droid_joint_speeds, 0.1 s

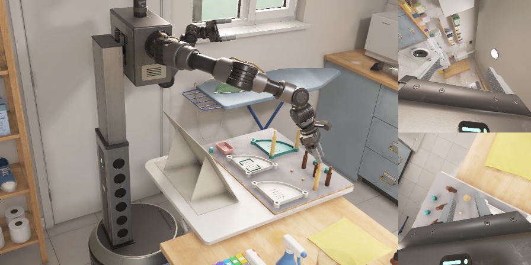R joints 92 68 -119 58 -45 -5 -48, 535 -780 1069, 33 -37 -87, -74 -67 1, 44. L joints 27 -5 -25 133 -22 -54 -93, 521 -29 1398, 76 -62 20, -46 -29 84, 110. Torso joints 924. Base. Camera -622 -1908 2010, 41 77 -48, 89 -44 4

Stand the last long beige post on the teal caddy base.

[-0.36, -0.13, 0.03, -0.19, 0.31, 0.00, 0.16, 0.60, 0.00, 0.00, 0.00, -0.01, 0.00, 0.01, -0.01, 0.00, 0.000, 0.000, 0.000, 0.00]
